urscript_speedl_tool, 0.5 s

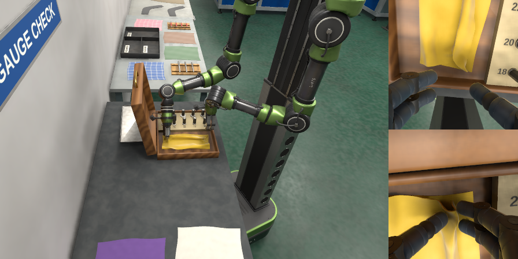R -72 978 1050, 0 100 0, -12 0 99, 10, tips 0 -15 145, 12 12 147, -12 13 147. L 137 888 1052, 0 100 1, -12 -1 99, 36, tips 0 27 146, 12 -26 146, -12 -26 147. Base. Camera 1015, 5 66 75, 100 -7 0

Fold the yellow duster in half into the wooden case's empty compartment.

speedl(in_tool([0.000, 0.000, 0.000, 0.00, 0.00, 0.00]), a=5) # right
rq_move(255) # right
set_thumb([0.000, 0.013, 0.000]) # right
set_index([0.000, -0.014, 0.000]) # right
set_middle([0.000, -0.014, 0.000]) # right
speedl(in_tool([0.000, 0.000, 0.000, 0.00, 0.00, 0.00]), a=5) # left
rq_move(182) # left
set_thumb([0.000, 0.000, 0.000]) # left
set_index([0.000, 0.000, 0.000]) # left
set_middle([0.000, 0.000, 0.000]) # left
set_base([0.000, 0.000, 0.000])
